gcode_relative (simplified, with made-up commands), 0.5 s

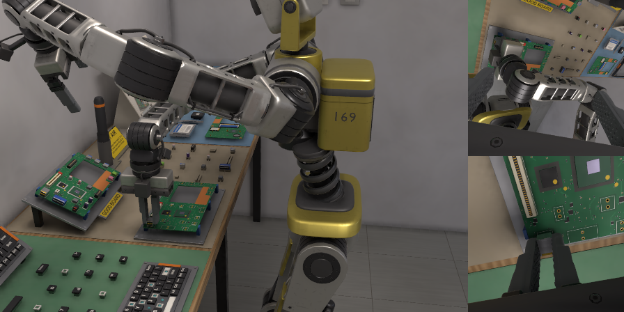R 368 115 899, 0 0 -100, -100 0 0, 15. L 474 180 1243, -9 -54 -83, 16 -83 53, 110. Base. Camera -37 1197 1569, 17 -90 -41, -98 -18 -2

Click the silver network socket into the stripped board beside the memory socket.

T1 G91 G1 X-0.3 Y0.0 Z-12.0 A0.0 B0.0 C0.0 S0.0
